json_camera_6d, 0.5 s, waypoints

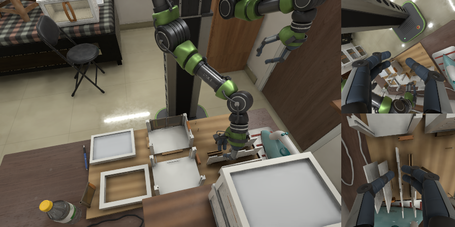R 219 155 754, -13 62 78, -20 -78 59, 15, tips 0 -17 146, 12 15 146, -12 16 146. L 391 -238 769, -45 37 82, 71 70 7, 31, tips 0 25 145, 12 -24 147, -12 -24 146. Base. Camera 842, -1 -60 -80
{"right": {"position": [0.219, 0.155, 0.754], "rotation": [-0.971, 0.076, -0.228, -0.200, -0.785, 0.587], "gripper": 0.015, "thumb": [0.000, -0.017, 0.146], "index": [0.012, 0.015, 0.146], "middle": [-0.012, 0.016, 0.146]}, "left": {"position": [0.391, -0.238, 0.769], "rotation": [0.545, -0.611, 0.574, 0.708, 0.702, 0.074], "gripper": 0.031, "thumb": [0.000, 0.025, 0.145], "index": [0.012, -0.024, 0.147], "middle": [-0.012, -0.024, 0.146]}, "base": [0.000, 0.000, 0.000]}

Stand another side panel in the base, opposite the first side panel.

{"right": {"position": [0.220, 0.159, 0.762], "rotation": [-0.971, 0.082, -0.226, -0.203, -0.782, 0.589], "gripper": 0.015, "thumb": [0.000, -0.017, 0.146], "index": [0.012, 0.016, 0.146], "middle": [-0.012, 0.016, 0.146]}, "left": {"position": [0.392, -0.239, 0.769], "rotation": [0.549, -0.610, 0.572, 0.706, 0.704, 0.074], "gripper": 0.031, "thumb": [0.000, 0.025, 0.145], "index": [0.012, -0.023, 0.146], "middle": [-0.012, -0.024, 0.147]}, "base": [0.000, 0.000, 0.000]}
